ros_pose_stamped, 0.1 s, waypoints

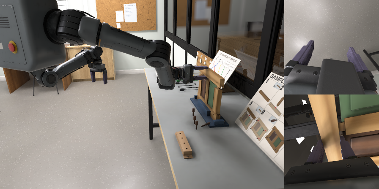R 635 -589 225, 55 -83 0, 0 -1 -100, 45. L 534 102 113, 0 0 -100, 0 -100 0, 94. Base. Camera -568 -884 578, 80 47 -37, 50 -87 -4
right_pose: {position: {x: 0.6346, y: -0.5894, z: 0.2248}, orientation: {x: -0.206, y: 0.675, z: -0.679, w: 0.204}}
right_gripper: {position: 0.0445}
left_pose: {position: {x: 0.5336, y: 0.1017, z: 0.1129}, orientation: {x: 1.000, y: 0.000, z: 0.000, w: 0.000}}
left_gripper: {position: 0.0940}
base: {forward: 0.0000, left: 0.0000, turn_left: 0.000}

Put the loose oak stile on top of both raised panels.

right_pose: {position: {x: 0.6349, y: -0.5901, z: 0.2228}, orientation: {x: -0.204, y: 0.674, z: -0.681, w: 0.202}}
right_gripper: {position: 0.0357}
left_pose: {position: {x: 0.5332, y: 0.1019, z: 0.1119}, orientation: {x: 1.000, y: 0.000, z: 0.000, w: 0.000}}
base: {forward: -0.0003, left: 0.0000, turn_left: 0.001}
